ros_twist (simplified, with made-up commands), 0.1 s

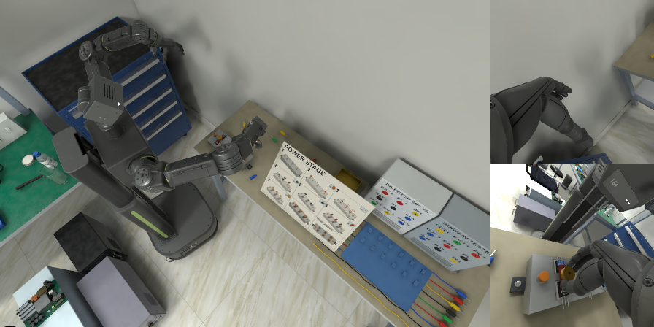R 466 -180 72, -1 1 -100, -90 43 1, 24, tips 13 21 104, 18 58 105, 3 58 105, -10 56 102, -23 58 92. L 448 333 312, 0 0 -100, -100 0 0, 81, tips 13 10 103, 18 -89 104, 3 -90 105, -11 -90 102, -24 -88 86. Base. Camera 173 -792 1211, 22 42 -88, 82 -56 -7

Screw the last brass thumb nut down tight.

right_twist: {linear: {x: -0.004, y: -0.001, z: -0.003}, angular: {x: 0.01, y: -0.03, z: -1.39}}
right_gripper: {position: 0.005}
right_thumb: {thumb_x: 0.009, thumb_y: 0.058, thumb_z: -0.016}
right_index: {index_x: 0.000, index_y: -0.027, index_z: -0.006}
right_middle: {middle_x: 0.005, middle_y: -0.015, middle_z: -0.002}
right_ring: {ring_x: 0.000, ring_y: 0.000, ring_z: 0.000}
right_little: {little_x: 0.000, little_y: 0.000, little_z: 0.000}
left_twist: {linear: {x: 0.001, y: -0.004, z: 0.001}, angular: {x: 0.00, y: 0.00, z: 0.00}}
left_gripper: {position: 0.081}
left_thumb: {thumb_x: 0.000, thumb_y: 0.000, thumb_z: 0.000}
left_index: {index_x: 0.000, index_y: 0.000, index_z: 0.000}
left_middle: {middle_x: 0.000, middle_y: 0.000, middle_z: 0.000}
left_ring: {ring_x: 0.000, ring_y: 0.000, ring_z: 0.000}
left_little: {little_x: 0.000, little_y: 0.000, little_z: 0.000}
cmd_vel: {linear: {x: 0.000, y: 0.000}, angular: {z: 0.00}}
